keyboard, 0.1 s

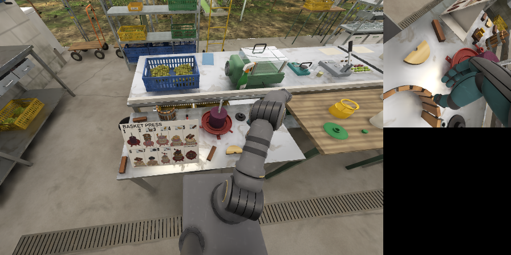R 386 626 462, 28 96 -1, -96 28 1, 26, tips 13 21 104, 18 59 105, 4 59 105. Base. Camera 807, 0 82 58, 100 0 0

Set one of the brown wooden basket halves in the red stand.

> d1 f2
